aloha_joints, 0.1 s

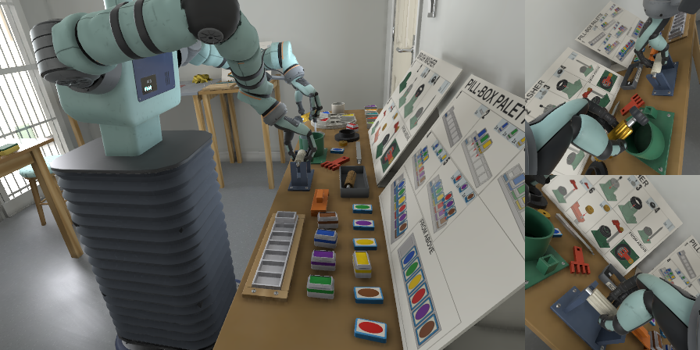R joints 105 28 -109 109 -153 80 -83, 460 3 69, 0 -1 -100, 100 0 0, 17, tips 12 25 104, 17 54 105, 3 55 105. L joints 40 67 -35 125 78 -77 53, 458 205 122, 0 -1 -100, -87 50 0, 18, tips 12 -24 104, 18 -54 106, 4 -55 105. Torso joints 241. Base. Camera 586 -771 386, -26 87 -42, 97 24 -11
[0.702, 1.164, -0.609, 2.185, 1.357, -1.348, 0.923, 0.22, 0.012, -0.024, 0.104, 0.018, -0.054, 0.106, 0.004, -0.055, 0.105, 1.838, 0.494, -1.905, 1.901, -2.678, 1.394, -1.442, 0.21, 0.012, 0.025, 0.104, 0.017, 0.054, 0.105, 0.003, 0.055, 0.105, 0.241, 0.000, 0.000, 0.000]

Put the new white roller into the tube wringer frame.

[0.703, 1.165, -0.609, 2.185, 1.359, -1.349, 0.924, 0.03, 0.014, -0.037, 0.100, 0.017, -0.043, 0.102, 0.004, -0.053, 0.104, 1.828, 0.488, -1.911, 1.896, -2.689, 1.392, -1.434, 0.03, 0.013, 0.043, 0.098, 0.017, 0.043, 0.102, 0.003, 0.048, 0.103, 0.241, 0.000, 0.000, 0.000]
